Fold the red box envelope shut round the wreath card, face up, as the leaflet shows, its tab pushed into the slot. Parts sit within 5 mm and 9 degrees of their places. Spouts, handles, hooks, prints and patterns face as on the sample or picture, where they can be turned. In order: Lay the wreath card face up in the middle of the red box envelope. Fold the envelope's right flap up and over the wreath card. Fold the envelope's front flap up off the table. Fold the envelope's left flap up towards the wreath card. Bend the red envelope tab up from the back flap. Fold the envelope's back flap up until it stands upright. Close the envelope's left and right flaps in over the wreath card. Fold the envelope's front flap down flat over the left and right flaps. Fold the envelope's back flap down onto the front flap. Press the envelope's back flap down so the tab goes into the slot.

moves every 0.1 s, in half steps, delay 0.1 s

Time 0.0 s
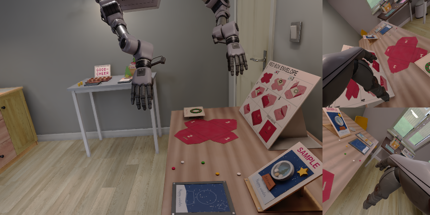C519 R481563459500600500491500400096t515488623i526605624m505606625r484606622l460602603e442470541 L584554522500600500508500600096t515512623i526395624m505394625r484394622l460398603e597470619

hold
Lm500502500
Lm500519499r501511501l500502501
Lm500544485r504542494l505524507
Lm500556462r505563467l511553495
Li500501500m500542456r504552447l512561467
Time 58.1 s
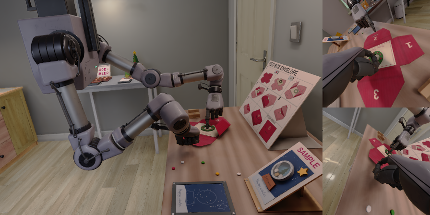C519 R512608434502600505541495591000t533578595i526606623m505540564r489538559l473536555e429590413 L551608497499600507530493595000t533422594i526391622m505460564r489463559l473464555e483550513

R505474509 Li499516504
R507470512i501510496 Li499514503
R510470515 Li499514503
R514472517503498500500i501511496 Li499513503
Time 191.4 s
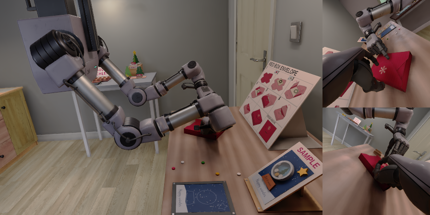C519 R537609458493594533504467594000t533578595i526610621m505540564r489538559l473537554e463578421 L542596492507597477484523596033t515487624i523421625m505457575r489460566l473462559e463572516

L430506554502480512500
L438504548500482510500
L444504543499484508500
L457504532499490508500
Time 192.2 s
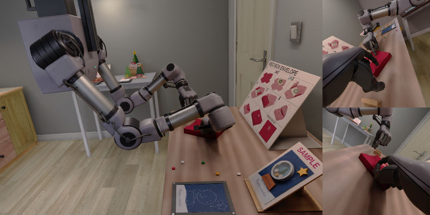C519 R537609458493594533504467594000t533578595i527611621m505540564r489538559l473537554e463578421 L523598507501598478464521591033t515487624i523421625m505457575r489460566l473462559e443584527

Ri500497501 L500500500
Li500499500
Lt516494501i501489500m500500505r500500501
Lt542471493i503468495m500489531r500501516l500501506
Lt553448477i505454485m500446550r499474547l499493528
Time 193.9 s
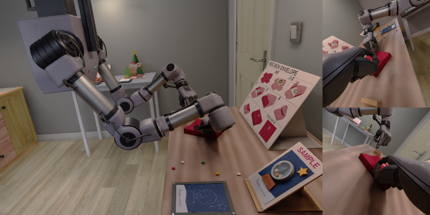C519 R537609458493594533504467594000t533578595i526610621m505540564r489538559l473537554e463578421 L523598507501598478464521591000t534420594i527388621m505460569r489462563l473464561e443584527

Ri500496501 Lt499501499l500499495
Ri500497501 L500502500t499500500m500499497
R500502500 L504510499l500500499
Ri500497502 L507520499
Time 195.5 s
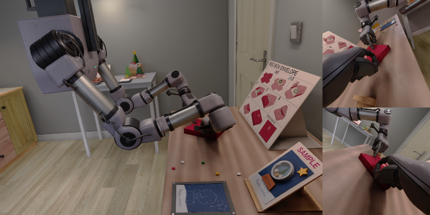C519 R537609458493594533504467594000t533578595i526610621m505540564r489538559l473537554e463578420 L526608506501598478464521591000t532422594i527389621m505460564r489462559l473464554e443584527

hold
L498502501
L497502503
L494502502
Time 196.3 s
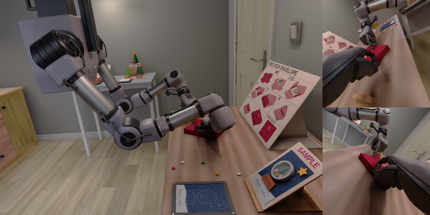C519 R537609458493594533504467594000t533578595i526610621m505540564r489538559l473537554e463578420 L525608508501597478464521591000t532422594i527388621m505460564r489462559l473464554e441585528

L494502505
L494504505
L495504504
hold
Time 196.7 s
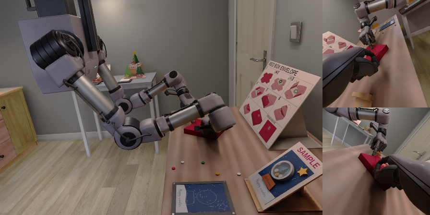C519 R537609458493594533504467594000t533578595i526610621m505540564r489538559l473537554e463578420 L524608508501597478464521591000t532422594i527387621m505460564r489462559l473464554e441585529

Li500504501
L497502500
Li500505501
Li500505501
hold
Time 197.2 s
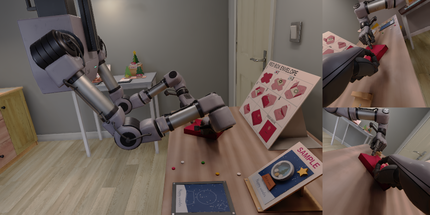C519 R537609458493594533504467594000t533578595i526610621m505540564r489538559l473537554e463578420 L524608508501597478464521591000t532422594i527389621m505460564r489462559l473464554e440585529

Li500505502
L500498500
L499494498499498498500i499505502
L499494496491494495500i500504501
Ri500496502 L499498496484490490500i500498500
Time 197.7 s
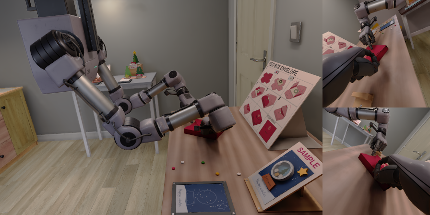C519 R537609458493594533504467594000t533578595i526610621m505540564r489538559l473537554e463578420 L524608508503597477463523590000t532422594i526394622m505460564r489462559l473464554e439586530

L499506493477488485500i500496499
L500512490475486485500i500496499
Ri500496501 L500518490475486485500
Ri500497501 L501520492477488488500
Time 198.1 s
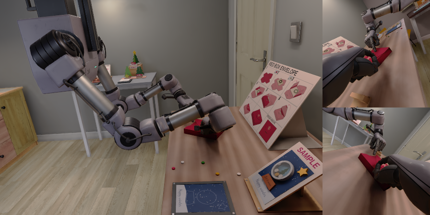C519 R537609458493594533504467594000t533578595i526610622m505540564r489538559l473537554e463578420 L524608506513592464459538583000t532422594i526391622m505460564r489462559l473464554e432588533

L501518494485492491500
Ri500496501 L500514497
L499512498
L500508500
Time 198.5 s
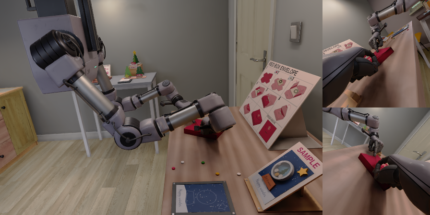C519 R537609458493594533504467594000t533578595i527611621m505540564r489538559l473537554e463578420 L525612504522587455457550575000t532422594i526390621m505460564r489462559l473464554e427589536

hold
Ri500496501 L500500500500500500500
hold
hold
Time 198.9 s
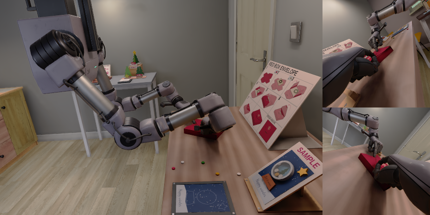C519 R537609458493594533504467594000t533578595i526610621m505540564r489538559l473537554e463578420 L525613504522587455457550575000t532422594i527389621m505460564r489462559l473464554e427589536

Ri500495502
Ri500494502
L498502501i500502501
Ri500495502 L497502503
Ri500495502 L494502502
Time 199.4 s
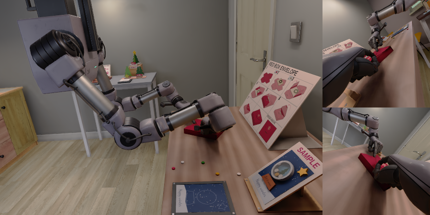C519 R537609458493594533504467594000t533578595i526610621m505540564r489538559l473537554e463578421 L525613505522587455457550575000t532422594i527389621m505460564r489462559l473464554e427589536

L493500503
L494502505i500503501
L494502505
L493502503i500504501
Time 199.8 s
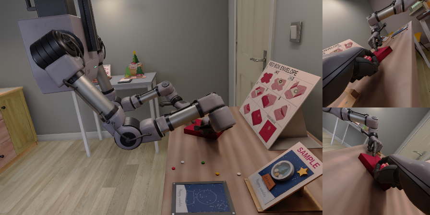C519 R537609458493594533504467594000t533578595i526610621m505540564r489538559l473537554e463578420 L524613506522587455457550575000t532422594i527388621m505460564r489462559l473464554e425589537

L491502505
L493504503
L495504504i500503501
Ri500496502 Li500501500
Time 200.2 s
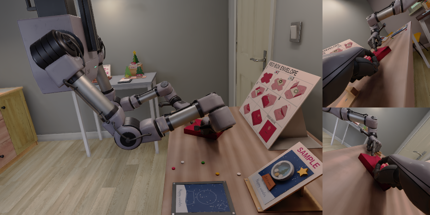C519 R537609459493594533504467594000t533578595i526610621m505540564r489538559l473537554e463578420 L522613506522587455457550575000t532422594i526391622m505460564r489462559l473464554e424589538

L498500501i500500501
hold
Li500499500
hold
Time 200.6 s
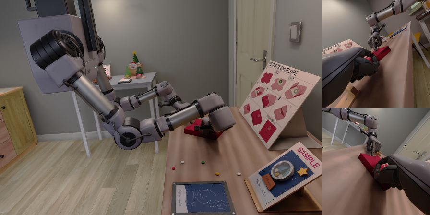C519 R537609458493594533504467594000t533578595i526610622m505540564r489538559l473537554e463578420 L522613506522587455457550575000t532422594i526391622m505460564r489462559l473464554e424589538

L501496502i500499499
L503490503
Ri500496501 L507488499
L511490494
L512496490
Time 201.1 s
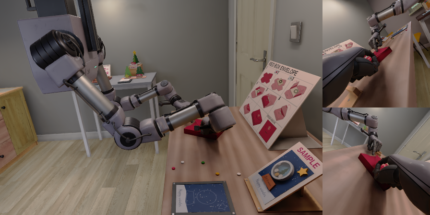C519 R537609458493594533504467594000t533578595i526610622m505540564r489538559l473537554e463578420 L523612507522587455457550575000t532422594i526390621m505460564r489462559l473464554e425589539

L512500490
L509506492
L505512496
L500512500
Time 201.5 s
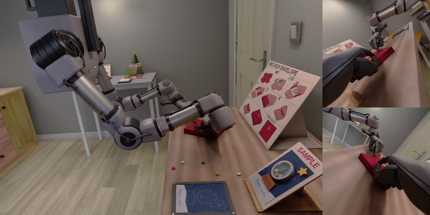C519 R537609458493594533504467594000t533578595i526610621m505540564r489538559l473537554e463578420 L525612505522587455457550575000t532422594i526390621m505460564r489462559l473464554e428588536

L498510501
L498508501
L497506500
L496504501
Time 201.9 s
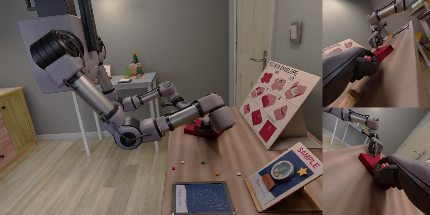C519 R537609458493594533504467594000t533578595i526610621m505540564r489538559l473537554e463578420 L526614505522586455457550575000t532422594i527388620m505460564r489462559l473464554e427588536

L494502502i500503501
L494502505
L492502506i500505502
L491502505
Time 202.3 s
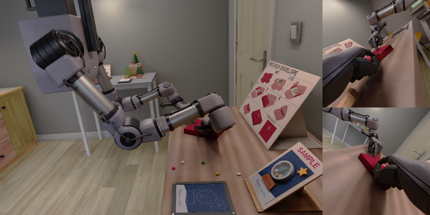C519 R537609458493594533504467594000t533578595i526610621m505540564r489538559l473537554e463578420 L525614505522586455457550575000t532422594i527387620m505460564r489462559l473464554e426589537

L491502505
Li499507503
L497502503i499508503
hold
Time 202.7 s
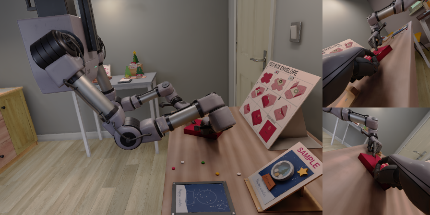C519 R537609458493594533504467594000t533578595i527611621m505540564r489538559l473537554e463578421 L524614506522586455457550575000t532422594i527387620m505460564r489462559l473464554e425589538

Ri500495502 Li499509503
hold
Li499509503
L495502504i499509503
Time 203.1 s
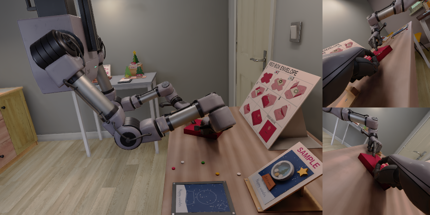C519 R537609458493594533504467594000t533578595i527611621m505540564r489538559l473537554e463578421 L524614506522586454457551575000t532422594i527388621m505460564r489462559l473464554e425589538

L493502503
Ri500494502 L491504505i499509503
L489504506i499509503
L491506505
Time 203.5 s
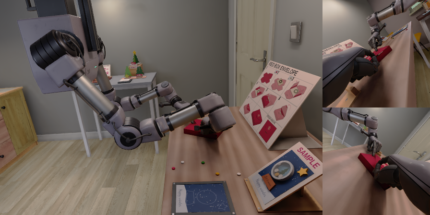C519 R537609458493594533504467594000t533578595i527611621m505540564r489538559l473537554e463578421 L523613506522586454457551575000t532422594i527389621m505460564r489462559l473464554e424589539

Ri500494502 L493506503
L495506504
L495506504
hold
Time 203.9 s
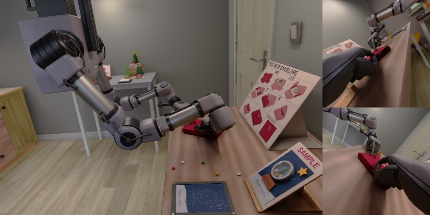C519 R537609459493594533504467594000t533578595i526610621m505540564r489538559l473537554e463578421 L521614507522586454457551575000t532422594i526393622m505460564r489462559l473464554e423589540

Li500503501
hold
Li500501501
hold
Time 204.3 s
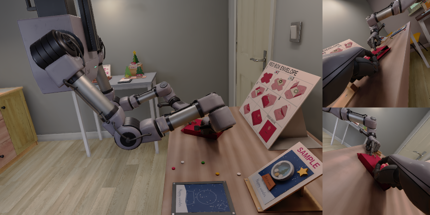C519 R537609458493594533504467594000t533578595i526610621m505540564r489538559l473537554e463578420 L521614508522586455457550575000t532422594i526395623m505460564r489462559l473464554e423589540

L500500500i500501500
L502498499i500498499
L502496499
L502494499
L500492500i500498499
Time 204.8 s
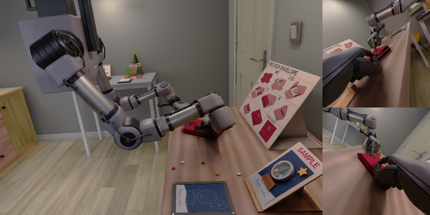C519 R537609458493594533504467594000t533578595i526610621m505540564r489538559l473537554e463578420 L521614508522586455457550575000t532422594i526393622m505460564r489462559l473464554e423589540

L500492500
L498492501i500498499
L497490500
R499500498 L493486503501502502500
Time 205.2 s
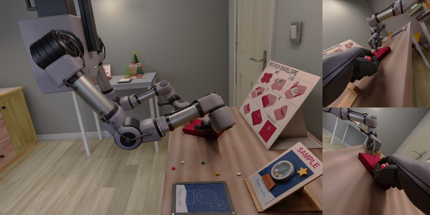C519 R537609458493594533504467594000t533578595i526610621m505540564r489538559l473537554e463578420 L521612508522587455457550575000t532422594i526391621m505460564r489462559l473464554e423589540

R499498498i500496501 L488484504505504503500
R500496500i500496501 L487484506515508509500
R500494500 L487486503523512512500
R500488500i500498501 L490488500525514515500
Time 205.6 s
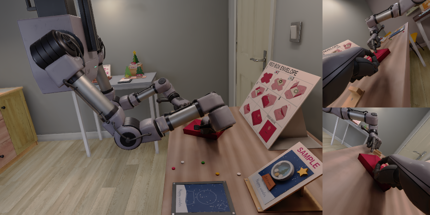C519 R537609458493594533504467594000t533578595i526607622m505540564r489538559l473537554e463578420 L519609509518589459458545579000t532422594i526390621m505460564r489462559l473464554e424589540

R500482500i500501500 L489488499527514517500
R504478499i500503499 L490490500523512515500
R512478496499500498500i500504499 L493492501516510510500
R536482487494500492500 L496496501509506505500
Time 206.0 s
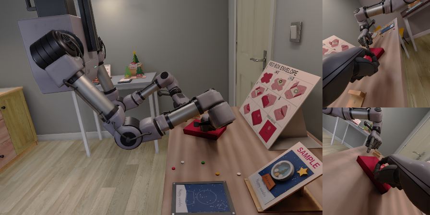C519 R537605458493594533504468595000t533578595i526607622m505540564r489538559l473537554e464578421 L516607510504597474462525589000t532422594i526390621m505460564r489462559l473464554e431588533

R560486479490502485500
R580486471488504482500
R589488467485504481500
R578500470487504484500
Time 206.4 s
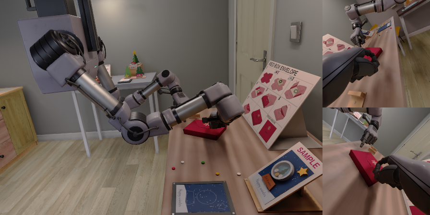C519 R551602453503597526503474597000t533578595i526610622m505540564r489538559l473537554e475569420 L515606510502598478464521591000t532422594i526390621m505460564r489462559l473464554e433588531

R559514475491502486500
R535526482
R520528486
R509516495
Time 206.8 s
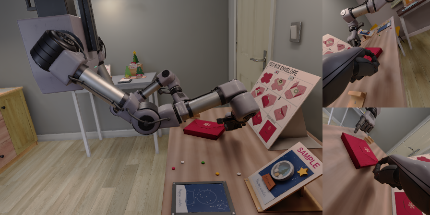C519 R563604448510597521502479598000t533578595i526610622m505540564r489538559l473537554e481564419 L515606510502598478464521591000t532422594i526390621m505460564r489462559l473464554e433588531

hold
hold
hold
R494508499 L505510493
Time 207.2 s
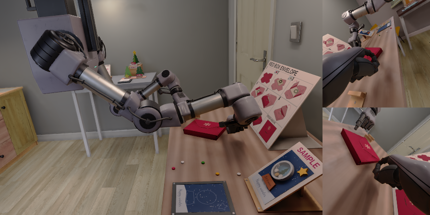C519 R564606448511597521502479598000t533578595i526610622m505540564r489538559l473537554e482563418 L515606510501598478464521591000t532422594i526390621m505460564r489462559l473464554e433588531

R492516499 L508520488
R488518502 L509520485
R488514507 L511514488
R488508510 L514506491
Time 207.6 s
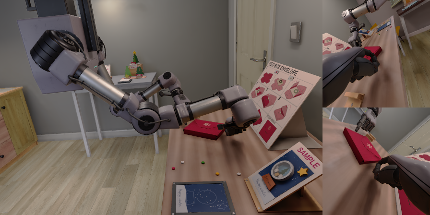C519 R562609448511597520502479598000t533578595i526610622m505540564r489538559l473537554e479565419 L517610507501598478464521591000t532422594i526390621m505460564r489462559l473464554e434587527

R491502508 L511502494
R494500505 L506500495
R495500504 L505500496
R495500504 L503500497
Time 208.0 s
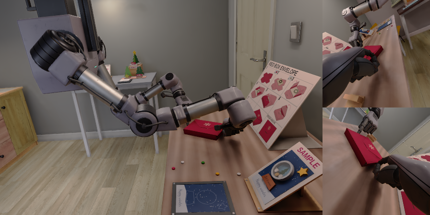C519 R560610449511597520502479598000t533578595i526610622m505540564r489538559l473537554e478567419 L519610506501598478464521591000t532422594i526390621m505460564r489462559l473464554e436587526

L503500497
Ri500501499
hold
hold
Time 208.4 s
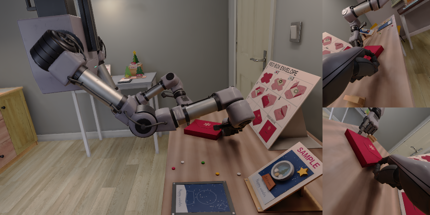C519 R560610450511597521502479598000t533578595i526610622m505540564r489538559l473537554e477567420 L519610506501598478464521591000t532422594i526390621m505460564r489462559l473464554e436587526

R498500501
L502500499
R498500501
hold
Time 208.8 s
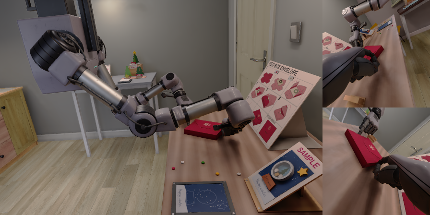C519 R559610450511597521502479598000t533578595i526610621m505540564r489538559l473537554e477567420 L519610506501598478464521591000t532422594i526390621m505460564r489462559l473464554e436587526

R502500499 L498500501
R503500497 L497500503
R505498496 L495500504
R506498495 L494498505
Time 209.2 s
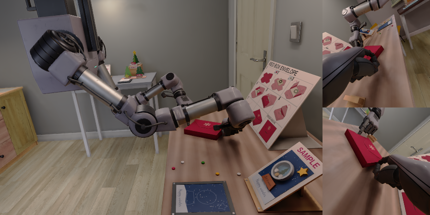C519 R560610450511597521502479598000t533578595i526610621m505540564r489538559l473537554e477567420 L519610506501598478464521591000t532422594i526390621m505460564r489462559l473464554e436587526

R511494491 L489494509
R512490490 L486490509
R509492492 L491492505
L497496503
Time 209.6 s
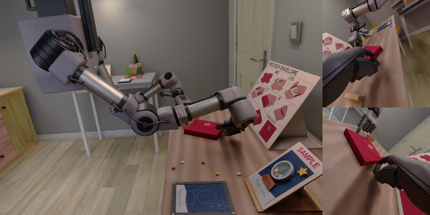C519 R562608448511597521502479598000t533578595i527611621m505540564r489538559l473537554e480565418 L517609508502598478464521591000t532422594i526390621m505460564r489462559l473464554e434587528

hold
hold
R501492494 L501494507498502501500
R504482486501498502500 L501484514497504500500
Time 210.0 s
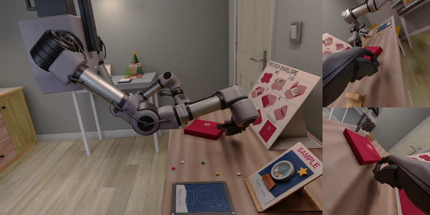C519 R562608448511597521502479598000t533578595i527611621m505540564r489538559l473537554e480565418 L517609508501598478464521591000t532422594i526390621m505460564r489462559l473464554e434587528

R505468475504498502500 L503468526497506500500
R508458465506496501500 L502458534494508499500
R508454460506496501500 L502454537494510499500
R507456461507496502500 L502454537494510499500
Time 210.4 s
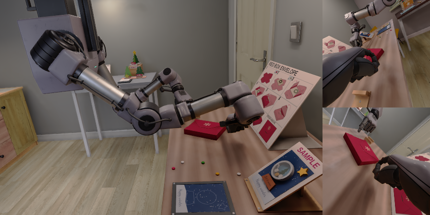C519 R563602443510597523501477597000t533578595i527611621m505540564r489538559l473537554e482563414 L517603513501597476468523592000t532422594i526390621m505460564r489462559l473464554e436586537

R504466471504496502500 L503464529494508499500
R504476479 L501476520
R501488492501498502500 L499490511497502500500
hold
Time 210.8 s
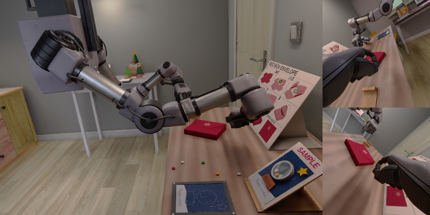C519 R564595437508596526499474597000t533578595i527611621m505540564r489538559l473537554e484559409 L517595519500596473473526593000t532422594i526390621m505460564r489462559l473464554e439583548

hold
hold
hold
hold
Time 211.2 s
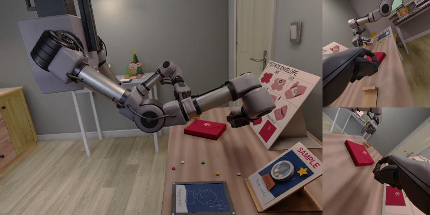C519 R564594436508596526498474596000t533578595i527611621m505540564r489538559l473537554e485559409 L517595519500596472474527593000t532422594i526390621m505460564r489462559l473464554e439583549

hold
hold
hold
hold
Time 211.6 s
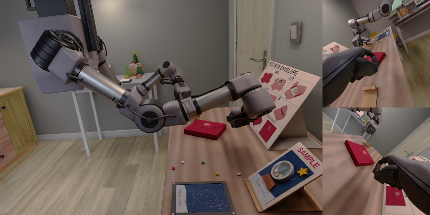C519 R564594436508596526498474596000t533578595i527611621m505540564r489538559l473537554e485559409 L517595519500596472474527593000t532422594i526390621m505460564r489462559l473464554e439583549

hold
hold
hold
hold
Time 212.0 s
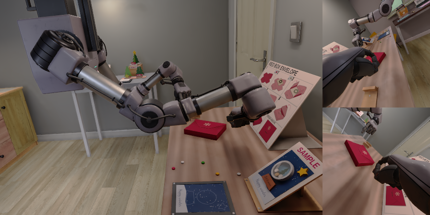C519 R564594436508596526498474596000t533578595i527611621m505540564r489538559l473537554e485559409 L517595519500596472474527593000t532422594i526390621m505460564r489462559l473464554e439583549

done
